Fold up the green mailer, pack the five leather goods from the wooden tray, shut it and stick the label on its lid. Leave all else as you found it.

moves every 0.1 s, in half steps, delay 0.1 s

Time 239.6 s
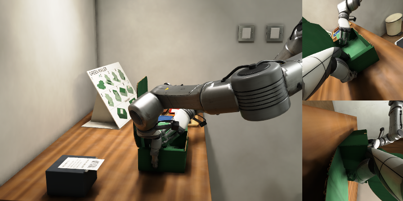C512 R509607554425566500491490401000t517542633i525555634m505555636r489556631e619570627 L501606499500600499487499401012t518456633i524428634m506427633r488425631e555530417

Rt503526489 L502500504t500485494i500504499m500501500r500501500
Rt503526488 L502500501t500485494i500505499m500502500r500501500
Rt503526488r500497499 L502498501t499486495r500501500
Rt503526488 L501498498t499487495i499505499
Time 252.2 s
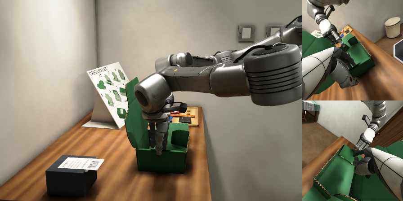C512 R512585541498600493481493402000t527587603i531624628m506542578r489540571e583540623 L506591493499600502487501401038t514476634i525423635m507422635r488422631e557520406

Rt500499499m500500496
R499512495t500499501m500500497
R497548482500502500500t500499500 Lm498495503
R495582472500504500500m500500497
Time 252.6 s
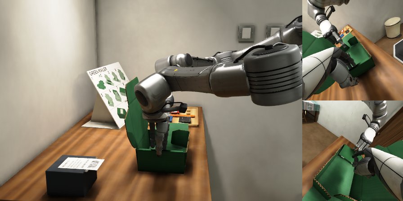C512 R511587540498600493480493402000t527586603i531618631m505543576r489540564e583540623 L506591493499600502487501401038t514476634i525422635m507422635r488422631e557520406

R497598473
R497594477
R497572477m501500497
R497546477
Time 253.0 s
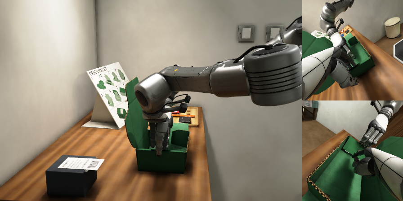C512 R511606534499600493479493403000t527585602i531618631m505543574r489540564e584549615 L506591493499600502487501401038t514476634i525422635m506422635r488422631e557520406

R499520486
R500506496 Lm499495504
R500500500500500500500m500500497 Li499500500
hold
hold
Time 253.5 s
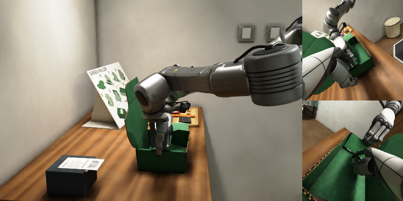C512 R510610532498600493479493403000t527585602i531618631m506543573r489540564e584552611 L506591493499600502487502401038t514476634i524422635m506423636r488422631e557520406

R497498482500498500500 Li501500500m499495503
R493496464m500500497
R492498461
R493502468 Lm500494503
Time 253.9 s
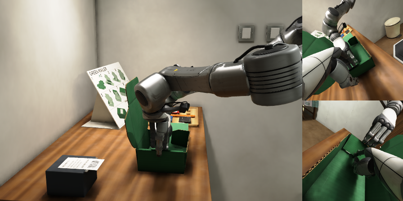C512 R509610527499600493480493402000t527585602i531618631m505543571r489540564e582552608 L506591493499600502487501401038t514476634i525422635m506423635r488422631e557520406

R496502475
R497500482i500502499
R499498486i500503499 Lm499495503
R500498488 L502516497
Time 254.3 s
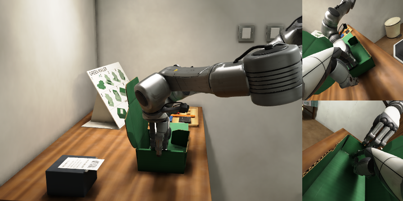C512 R508610522499600493480493402000t527585602i531616632m505543570r489540564e580552604 L506591493499600502487501401038t514476634i525422635m507422635r488422631e557520406

hold
R499500497i500505499
Ri500506498
Ri501507497
Ri501507497
R500500496i501509497 L502514497
R499498490 L502512497m499496503
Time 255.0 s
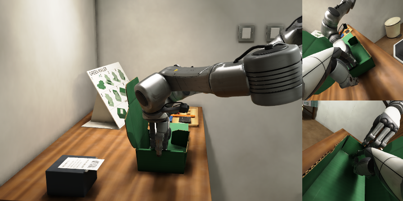C512 R508610521498600493480492402000t527585602i531615632m505543570r489540564e580553603 L506591493499600502487501401038t514476634i525422635m506422635r488422631e557520405

R500498488i501510496
R499498490 L503510499m500494503
R500498493i500507497 Lm501497500
R502496497i499500500 Lm501503498
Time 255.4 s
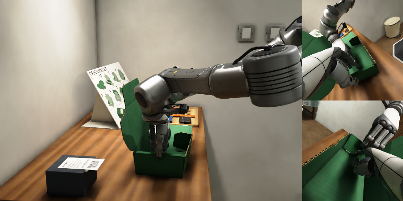C512 R508611519499600493480493402000t527585602i532623629m505543570r489540564e579553602 L505593493499600500487500401041t514477634i525422635m506419638r488422631e557521406

Ri500499500 Lm500504498
Ri500499501 Lt500498500
Ri500499501 Lt500497500m500501499
hold
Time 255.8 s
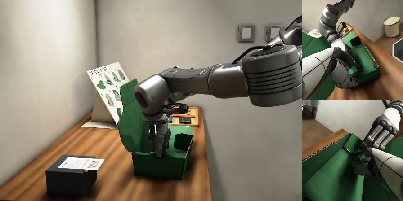C512 R508610519498600493480493402000t527585602i531621630m505543570r489540564e579552601 L506592493499600500487500401040t514478634i525422635m506422636r488422631e557520406

Ri500499500
Ri500499500 Lt500497500
R506498501i500500499 L504498500
hold
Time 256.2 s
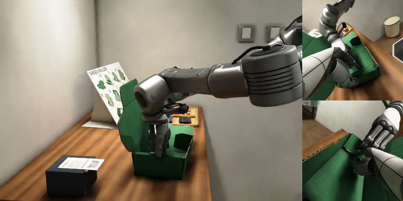C512 R507610519498600493480493402000t527585602i531619631m505543570r489540564e579552601 L505592493499600500487500401038t514476634i525422635m506422635r488422631e557520406

R505498503i500501500 L503498502
Ri500500501 L503498502
Ri500501500 Lt500499500
R502498501
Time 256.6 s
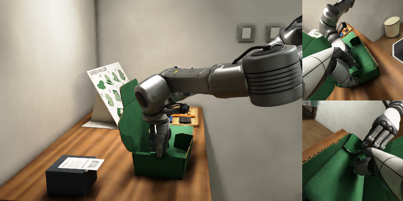C512 R508610519498600493480493402000t527585602i531619631m505543570r489540564e579553602 L506592493499600500487500401037t514475634i525422635m506422635r488422631e557520406

hold
R512498500500502500500 L488502505500504500500
R531498499500510500500 L457508510500512500500
R537496503500514500500 L448516514500516500500
